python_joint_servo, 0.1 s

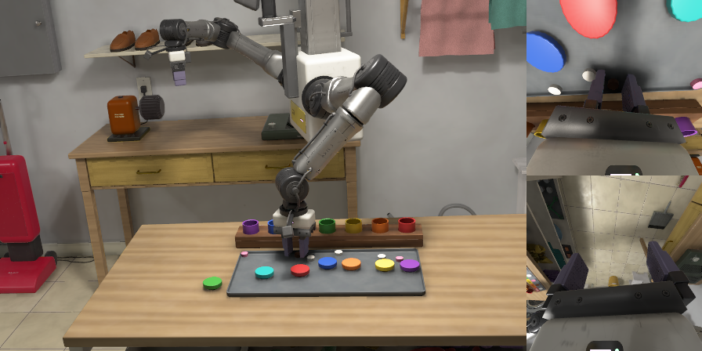R joints 125 51 -101 109 -64 98 -123, 453 -251 330, 0 0 -100, 0 -100 0, 94. L joints 20 114 -62 112 101 -46 59, 249 616 29, 0 0 -100, 85 -53 0, 30. Torso joints 341. Base. Camera 546 2113 763, -14 -93 -33, -98 18 -8
right.servo_j([2.181, 0.888, -1.770, 1.896, -1.121, 1.715, -2.140])
right.gripper.move(0.094)
left.servo_j([0.345, 1.991, -1.077, 1.953, 1.756, -0.798, 1.029])
left.gripper.move(0.030)
torso.move(0.341)
base.move(0.000, 0.000, 0.000)

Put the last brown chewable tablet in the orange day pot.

left.servo_j([0.338, 1.978, -1.082, 1.947, 1.742, -0.788, 1.039])
left.gripper.move(0.025)
